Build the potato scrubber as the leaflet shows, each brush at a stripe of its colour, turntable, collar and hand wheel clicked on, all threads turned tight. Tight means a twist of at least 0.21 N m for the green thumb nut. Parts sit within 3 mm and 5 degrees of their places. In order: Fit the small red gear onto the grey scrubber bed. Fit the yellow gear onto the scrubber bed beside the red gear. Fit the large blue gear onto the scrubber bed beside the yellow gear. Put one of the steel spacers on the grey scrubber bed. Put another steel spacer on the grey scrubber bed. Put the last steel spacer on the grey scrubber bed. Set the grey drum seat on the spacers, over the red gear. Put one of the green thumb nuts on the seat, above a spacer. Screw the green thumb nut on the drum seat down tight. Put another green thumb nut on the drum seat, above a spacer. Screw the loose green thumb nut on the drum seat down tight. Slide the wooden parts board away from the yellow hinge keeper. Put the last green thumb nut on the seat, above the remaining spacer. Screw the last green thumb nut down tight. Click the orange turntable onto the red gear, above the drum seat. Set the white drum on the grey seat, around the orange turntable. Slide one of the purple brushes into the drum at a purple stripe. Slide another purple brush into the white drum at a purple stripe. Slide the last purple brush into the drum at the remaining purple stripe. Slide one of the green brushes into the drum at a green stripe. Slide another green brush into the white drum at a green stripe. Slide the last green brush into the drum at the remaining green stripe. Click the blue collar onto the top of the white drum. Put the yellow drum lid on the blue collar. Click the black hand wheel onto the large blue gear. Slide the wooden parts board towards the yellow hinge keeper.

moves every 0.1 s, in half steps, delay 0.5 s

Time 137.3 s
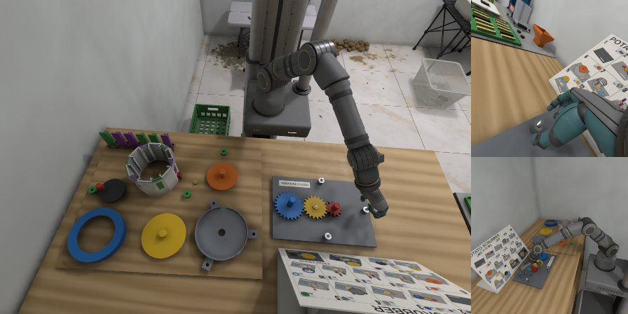C560 R608684308516598507541500409038t513507605i514574606m504539580e560610395

hold
R480480502498500500500t500507501i500497501m500496500
R460462502t500513501i500492501m500491500
R420454505494502500500t500516501i500488501m500487500
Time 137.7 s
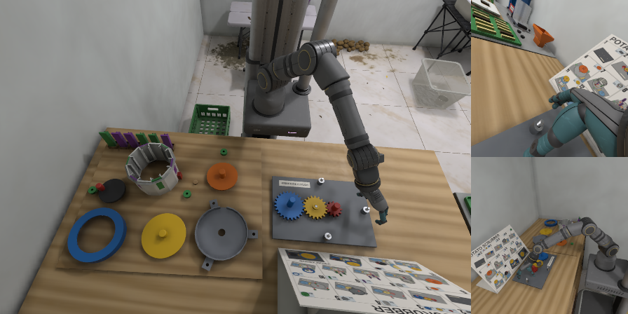C560 R608684308516598507541500409081t513490603i520589604m505587605e560610395

R388458507492504500500t500513500i500488500m500487500
R360470509492506502500t500505500i500490500m500488500
R348478511492506502500t500505500i500496500m500495500
R342484511492506504500i500495500m500495500
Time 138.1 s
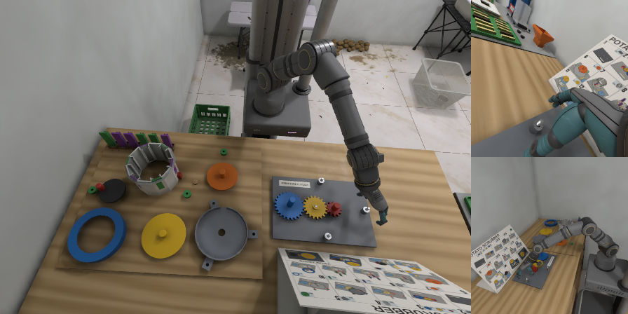C560 R607683308516598507541500409081t513493604i520588605m505587605e560610395

R340488511490506504500i500501500m500499500
R340492511490506504500t501512499i499495500m500495499e452480532
R340496511490506504500t500501500i500498500m500499500e458484528
R340498511490506504500t500508500i500496500m500496500
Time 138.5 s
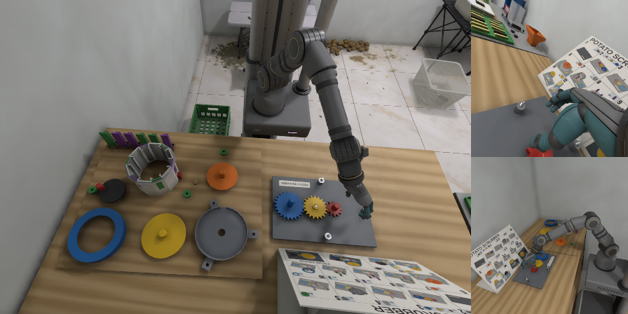C560 R588677309516599502539496408053t513506604i520573606m505571605e550603401

R340498511490506502500t499495501i500499500m500501501
R340500511490506502500t500496500
R340500511490506504500t500495500
R340502509490506504500m500501500
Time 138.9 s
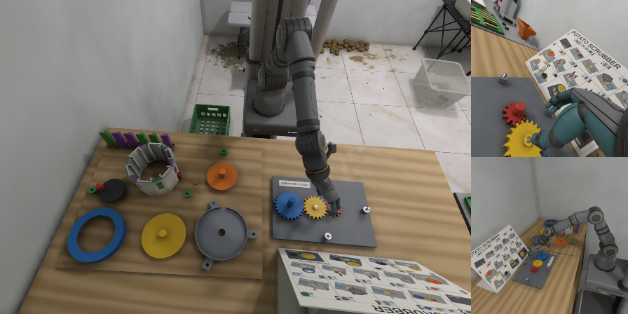C560 R567675310514599497537492407044t513513604i520571606m505569605e543600405

R340504509492506504500
R342506509492506504500
R342508511490506504500
R342512511490506504500
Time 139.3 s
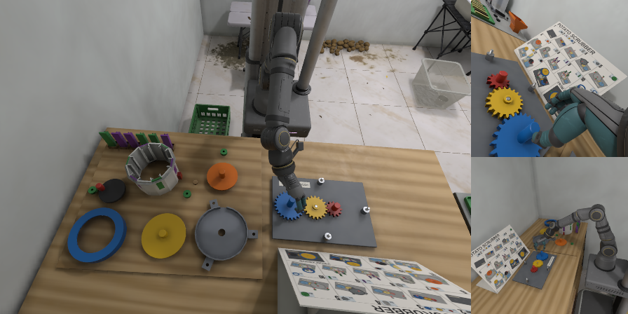C560 R540675312513599491533487407046t513510605i520569606m505569605e535598408

R342514511490506504500
R346522509490506504500
R356528509492506504500
R388538507492504502500
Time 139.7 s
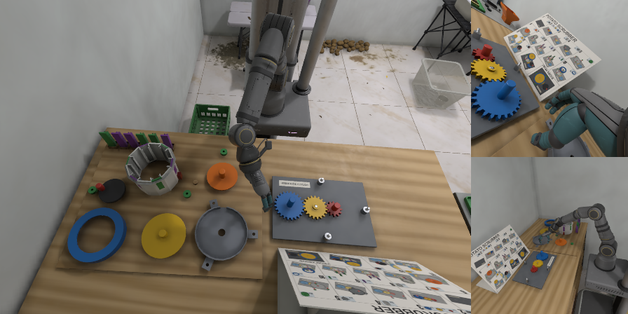C560 R519676313511599486531484406047t513510605i520569606m505569605e531599408

R422544505
R456536502
hold
hold
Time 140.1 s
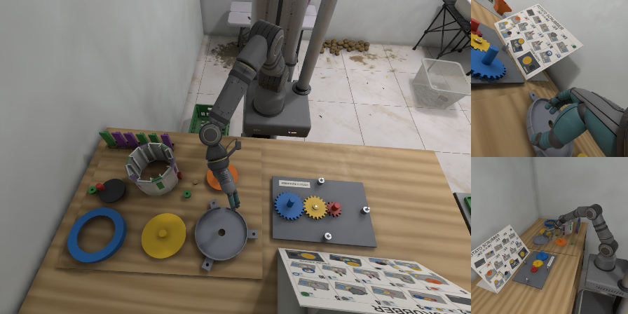C560 R492679314508598480528479406047t513510605i520569606m505569605e521604403

hold
hold
hold
hold
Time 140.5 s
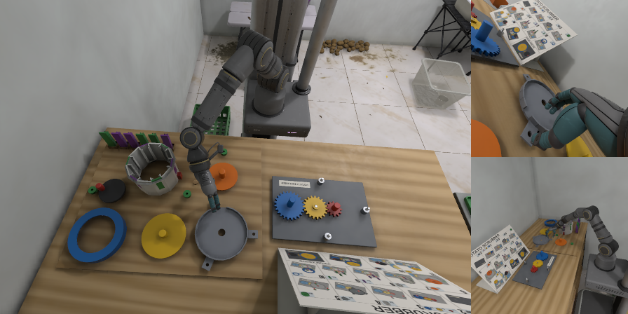C560 R482684315507597478528477407047t513510605i520569606m505569605e515608400

R502500500
hold
R502500500
R502500500
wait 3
R502514498500500502500
R504528498
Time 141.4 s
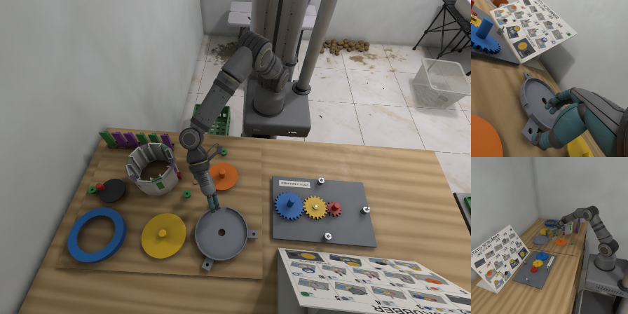C560 R482685315507597478527477407047t513510605i520569606m505569605e515608400

R504540498
R502542498
hold
R500518500
R500506500
hold
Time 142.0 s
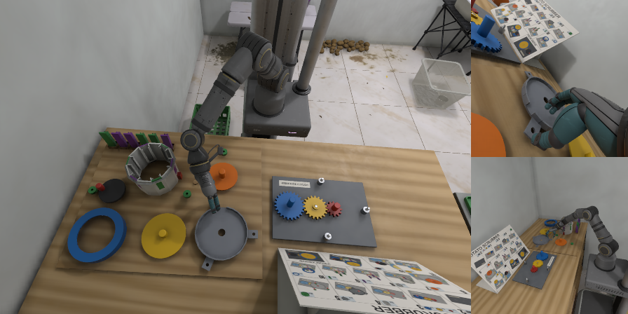C560 R483687315506597478528477407047t513510605i520569606m505569605e515608400

hold
Rt500503500i500497500m500497500
R498500500t500505500i500495500m500495500
Rt500505500m500495500
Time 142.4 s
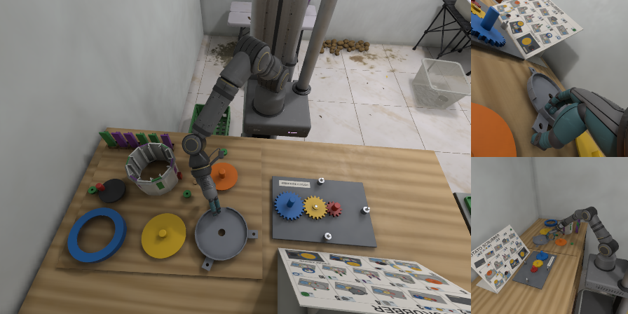C560 R483691314506597478528477407047t513510605i520569606m505569605e513610398

Rt500505500i500495500m500495500
Rt500504500i500494500m500495500
Rt500499500i500494500m500495500
Rt500503499i500498499m500499499
Rt500509499i500498499m500498499
Rt501515498i500497499m500497499
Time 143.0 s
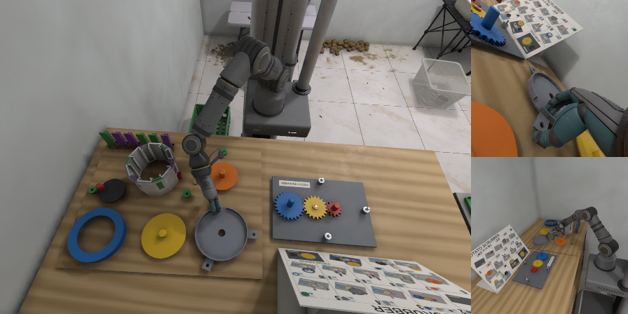C560 R483692314506597478528477407039t513513605i520564606m505565605e513610398

Rt501514498i499495499m500495499
Rt501513498i499493499m500494499
Ri499492499m500493498
hold
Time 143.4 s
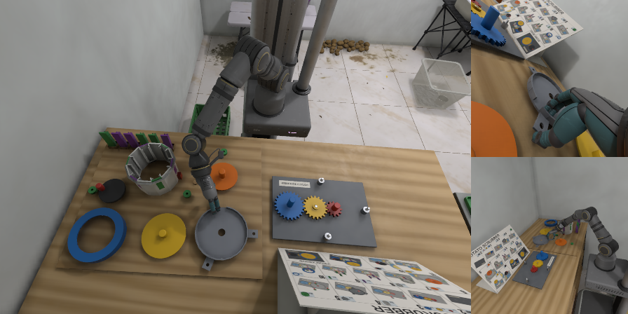C560 R483692314506597478528477407036t513513605i520561605m505562605e513610398

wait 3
Rt502520495i499489498m499490497
Rt503528491i499485496m499486495
R500498498t503529491
R500494498t503529491i499484496m499485495
R500490498
R500484500i498484496
R500478500
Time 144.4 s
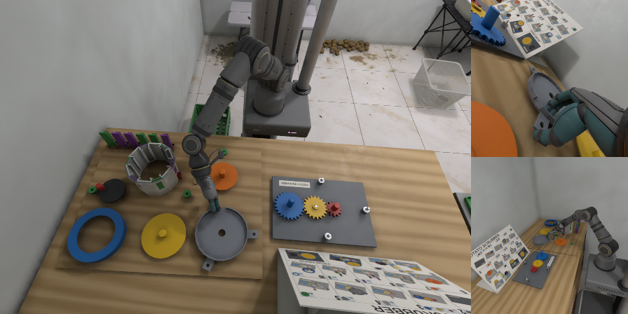C560 R483692315506597478528477407033t513516604i520562606m506562605e513610398

R500472500500502500500
hold
R500484500
hold
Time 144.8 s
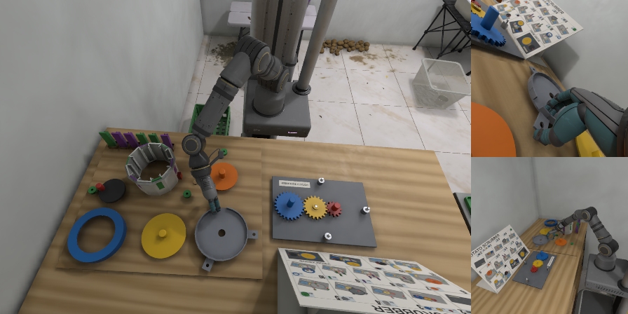C560 R483691314506597478528478407033t513516605i520561606m505561605e513610398

hold
hold
R498472500
R500444498498500502500
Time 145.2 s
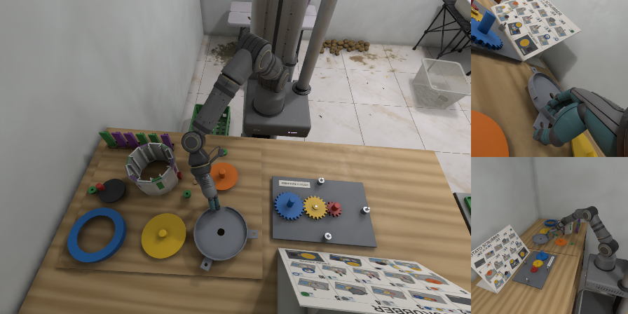C560 R483688314506598479527478406033t513516605i520561605m505561605e514609399

R508406494498500506500
R520386494498502516500
R546386496498504528500
R572400499498508538500
R600424503496508544500
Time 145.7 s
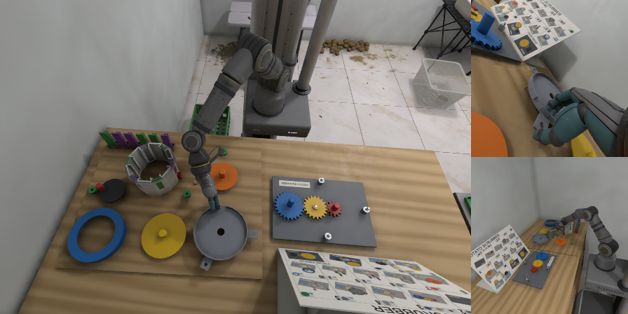C560 R483686314506598479527478406033t513516605i520561605m505561605e515608400

R614446509498510548500
R620466513498508544500
R618478515498508538500
R618486517496504530500
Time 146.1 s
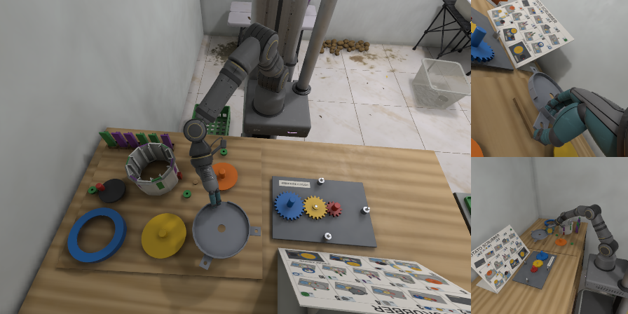C560 R484672314499598478528479406033t513516605i520561605m505561605e521603404

R620492517496504522500
R626496521496502516500
R634500523498500506500
R638504527498500496500
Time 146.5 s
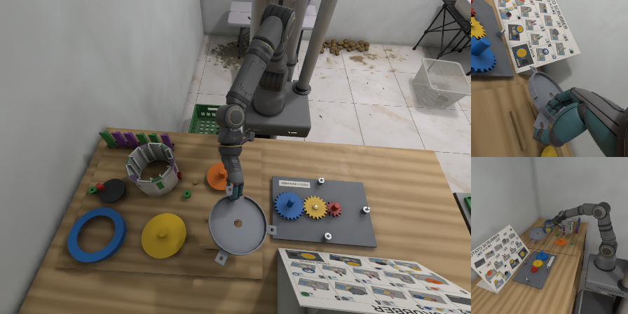C560 R500663315475595479527486405033t513516605i520561605m505561605e533596416

R640510529498498486500
R638516531500498476500
R638520535500496468500
R636526537502494460500
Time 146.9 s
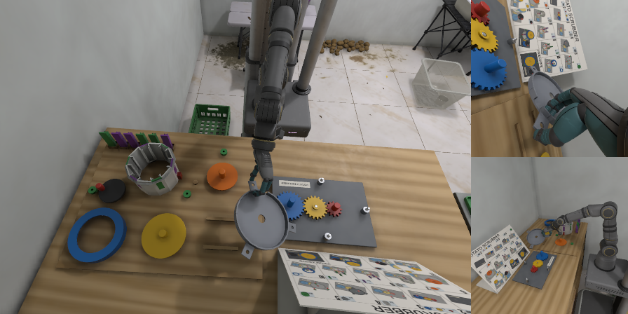C560 R517661318461590479527489404033t513516605i520561605m505561605e538594424

R634530539500494456500
R630538539502492454500
R618546539502492456500
R606552537500494460500
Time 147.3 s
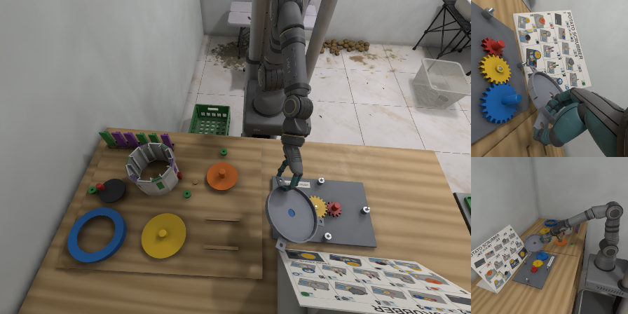C560 R542663322467592478527487405033t513516605i520561605m505561605e540593430

R578550529500496470500
R550546522
R528540514500498490500e506504482
R516532508500498494500e504500480
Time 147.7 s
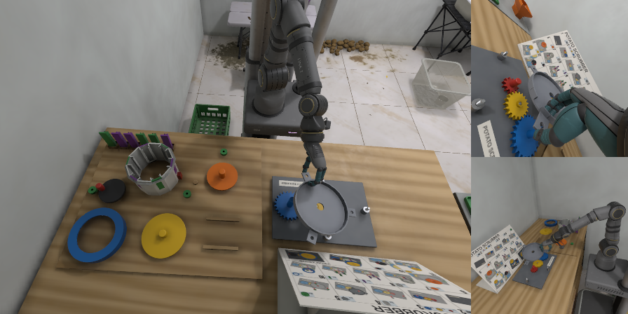C560 R560667328485596478527482405033t513516605i520561605m505561605e540593431

R510522504
hold
hold
hold
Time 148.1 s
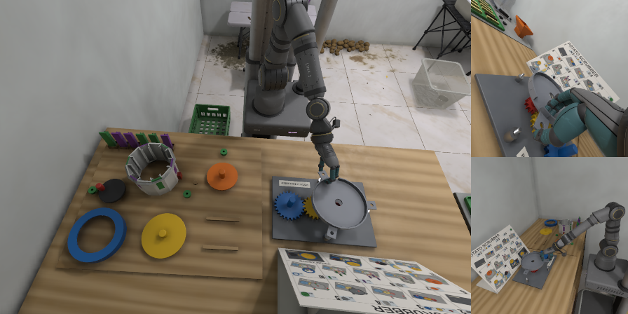C560 R575675332503598478526478406033t513516605i520561605m505561605e542593430

hold
hold
hold
hold
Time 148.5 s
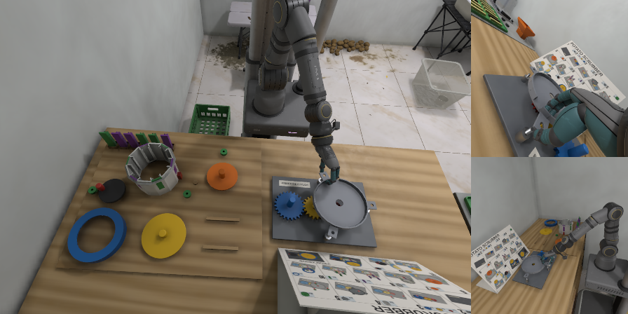C560 R577679334505598479526478406033t513516605i520561605m505561605e542593427

R498500498498502498500
R498504496498504498500
R498508496
R500510496
R500512498
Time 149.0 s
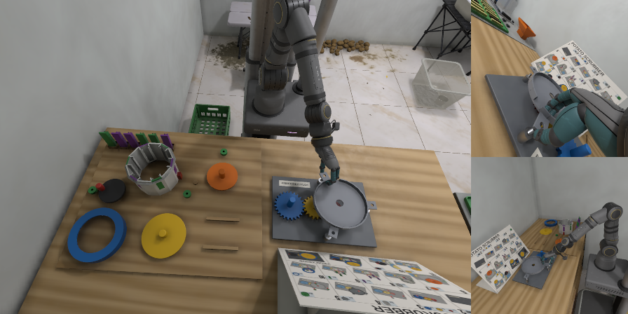C560 R577679334505598479526478406033t513516605i520561605m505561605e542593427

R500512500500500500500
R500514500
R500512500
R498512500
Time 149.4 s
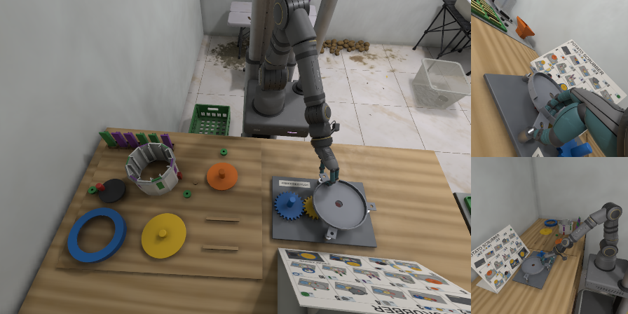C560 R577680333505597478525478406033t513516605i520561605m505561605e542593426

R498512500
R498512500
R500514500
R500512498
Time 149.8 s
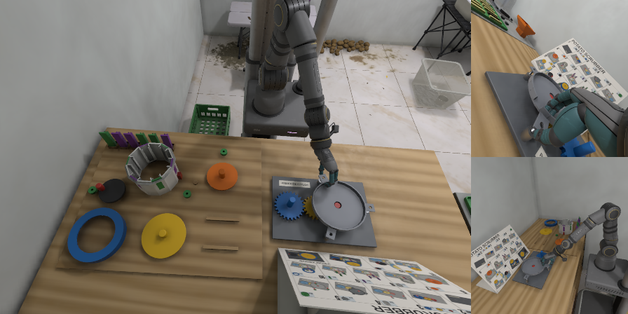C560 R577683333505598479525478406033t513516605i520561605m505561605e542594424

R500512498
hold
hold
hold
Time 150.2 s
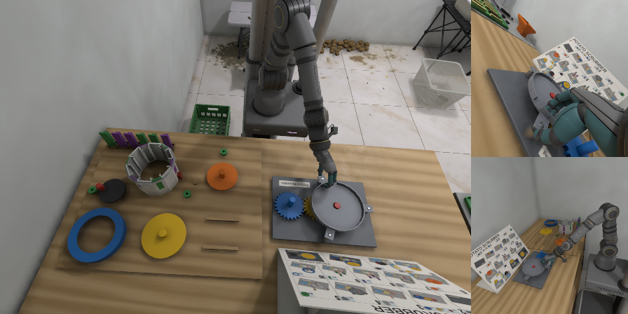C560 R577685333505598479525478406033t513516605i520561605m505561605e542594423

hold
Rt501520495i499490498m500491497
Rt500505500i500498500m500498500
Rt500499500i500501500m500501500
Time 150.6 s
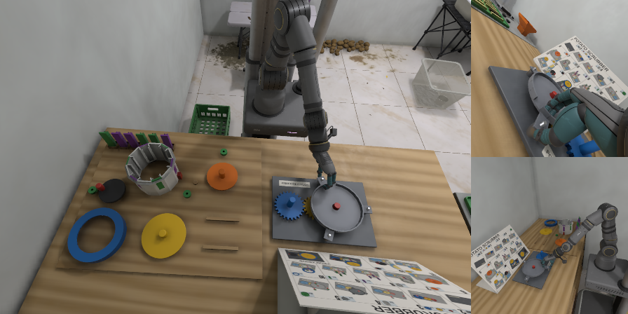C560 R577687333505598479525478406033t513516605i520561605m505561605e542594421

Rt500499500i500501500m500501500
Rt500499500i500502500m500502500
Rt500498500i500502500m500502500
Rt500494500i500506500m500506500
hold
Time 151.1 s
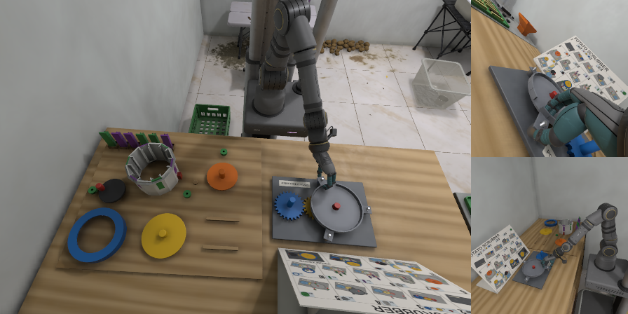C560 R577687333505598479525478406036t513514605i520562606m505562606e542594421

Rt500497500
R498500500
Rt500501500
hold
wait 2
